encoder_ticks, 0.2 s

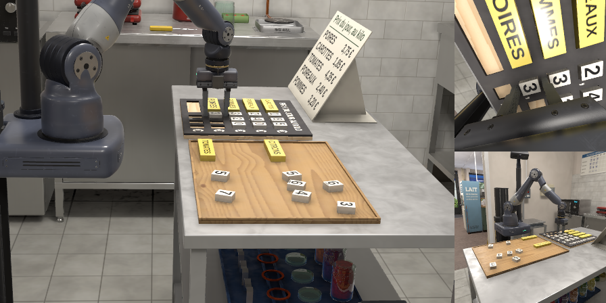R joints -41 46 85 0 48 -50, 421 310 32, 0 0 -100, 100 1 0, 46. Torso joints 534. Base. Camera 267 -1739 594, 9 95 -31, 100 -8 4
1587,2576,3020,2050,2593,1478,46,534,0,0,2048

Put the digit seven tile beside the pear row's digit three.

1586,2573,3019,2050,2597,1478,46,535,0,0,2048
